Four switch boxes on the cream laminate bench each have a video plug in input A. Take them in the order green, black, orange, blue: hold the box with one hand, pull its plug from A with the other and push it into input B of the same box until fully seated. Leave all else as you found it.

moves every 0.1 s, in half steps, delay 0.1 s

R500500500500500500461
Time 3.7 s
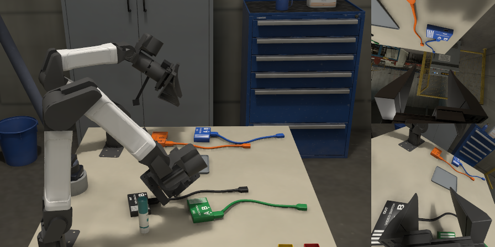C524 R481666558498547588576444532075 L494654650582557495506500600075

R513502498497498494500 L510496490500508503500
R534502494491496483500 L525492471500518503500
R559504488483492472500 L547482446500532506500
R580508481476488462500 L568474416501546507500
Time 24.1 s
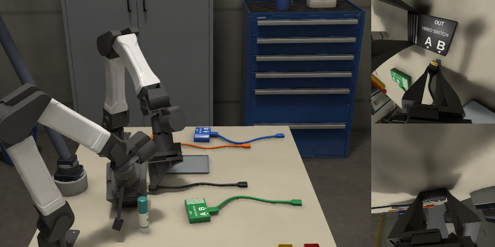C524 R460688541498576565400503494055 L474686556510589456489545589020

R500506494496502499500
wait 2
R500510486493504501500 L484504499501502501500
R498514479492504503500 L473506499504502501500
R494514480492502503500 L473506499
R497514480 L477504500501502501500
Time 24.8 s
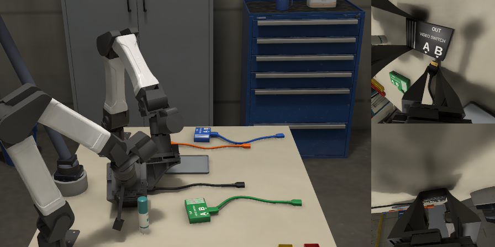C524 R460689541498576565400503493055 L471686556509590457490544589020

R503512483490504499500 L480502503501502504500
R510510484491506497500 L477504506503504506500
R510508484491506497500 L476504507
hold
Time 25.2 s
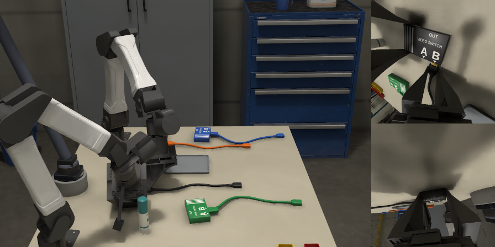C524 R460689541498576564400503494055 L470687556509590458490543590020

hold
R504520473486508500500 L475508512504504507500
R500530460479510502500 L470512513506504508500
R497536452475510503500 L468514516
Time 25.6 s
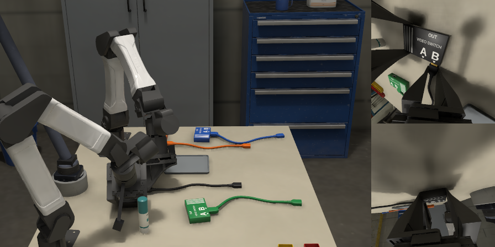C524 R460689541498577564400503494055 L469687556510590458490543590020

R495544442468512505500 L459514519507508513500
R498552425460518503500 L441516515510512521500
R506560408450524499500 L415516512510516532500
R536560398448534488500 L372508523512526551500
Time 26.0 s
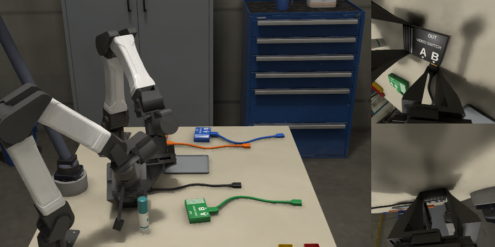C524 R460689541498577563400503494055 L469687556510590458490543590020

R567556389443544475500 L329500534511534569500
R584550389443548470500 L314494542509538579500
R595546389444550465500 L304490546509540585500
R598544391446550464500 L307490546511536578500
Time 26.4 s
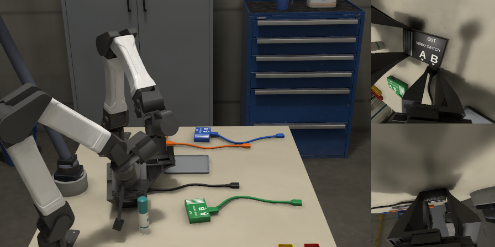C524 R460689540499578563400503495055 L466687556505591459490542590020

R598542391446552464500 L307492546512532571500
R605538393447554460500 L298490552514534578500
R605538396 L300488550512538585500
R571542410453540474500 L350498536508532564500
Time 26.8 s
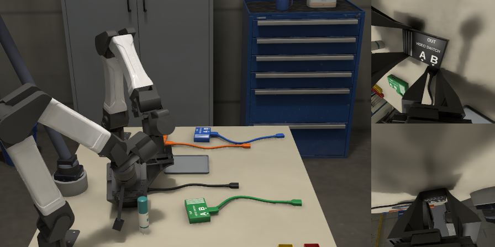C524 R460689540499578563400503495055 L466687556509591459489542590020

R527546426460526492500 L414506516505520535500
R482546438468512507500 L477504503503504508500
R451540452475502520500 L527502495500494489500
R473522476486500511500 L518500493
R503506497497502500500 L499500493497500500500
R508504500497504497500 L496500493496502501500
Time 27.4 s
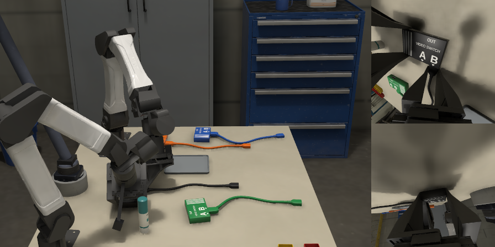C524 R459689541497577564400502493055 L468687556512591459489542590020

R506504500
R507504499499502499500
hold
hold
R500500500500500500500
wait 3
R500500500500500500520
hold
hold
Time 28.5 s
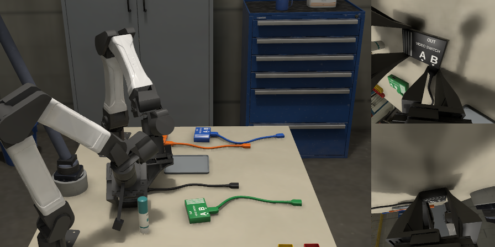C524 R459688541498577564400503493068 L468687556512591459490542590020

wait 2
R503494497
R503486494499502499500
R500470494
R497454497500500497500
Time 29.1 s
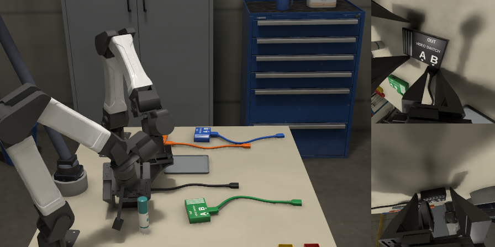C524 R460688541498577564400502494075 L468687556512591459490542590020

R494436497 L504496484497498500500
R490424493 L512490473496494499500
R487420490 L521488462496490499500
R486424489 L526488456494488497500
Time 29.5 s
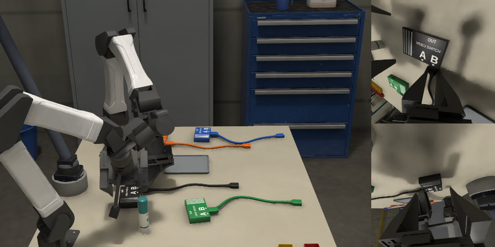C524 R458677540499577564400503494075 L468687555512591460488541590020

R489440492 L524488459494490497500
R491458494 L519490466494492497500
R496476496 L511498480497494500500
L504506496501496501500
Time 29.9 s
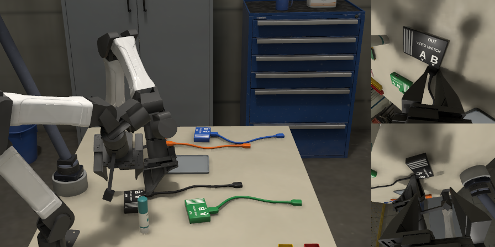C524 R456665538498577564400503494075 L472687550515591461483542589020

L500506500503498500500
hold
L501504501
hold
L500506500503498500515
hold
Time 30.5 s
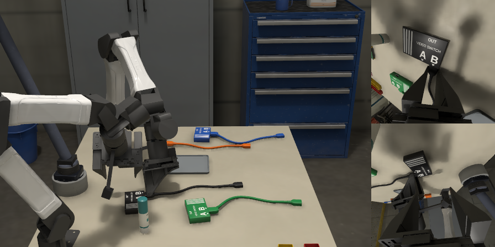C524 R456664538498577564400503494075 L472687549515591461482541589020

hold
hold
R500496500499500499461 L500510508
R501496501499502499500 L503494514
R504496501 L509474520507498501500
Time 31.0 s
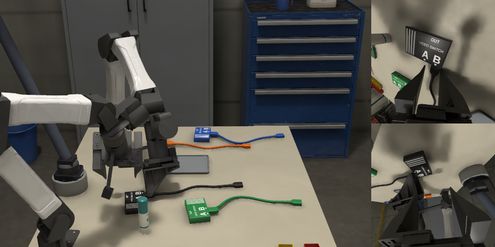C524 R456664538498577564400503493068 L472686549516590460481542589035

R510490507499508504500 L536458541509490503500
R519484515496514507500 L566450564509482503539
R529480522493522510500 L582458588511476506500
R531480528493526513500 L579472602511474508500
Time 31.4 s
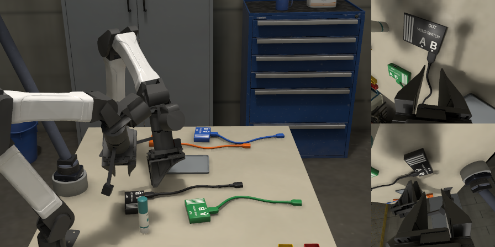C524 R458662539499578563400501498036 L478681556515593467475536590044

R534480536493530513500 L569484610511472511500
R537478542493532513500 L559490617511470514500
R542478549494534514500 L552490624509470517500
R546478556493538516500 L544492632507468518500
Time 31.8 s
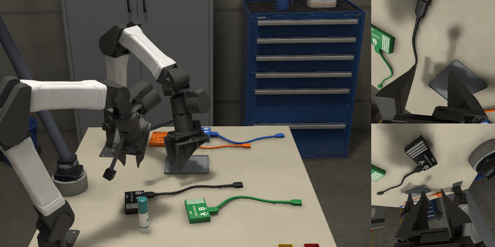C524 R464659546504581559402492518036 L493678578514597478456526586074

R547484563493540516500 L531492634504466518500
R547488572494544514500 L520492634503466520500
R548494577496548516500 L507490633500464520500
R552498587497550517500 L493490636499462521500
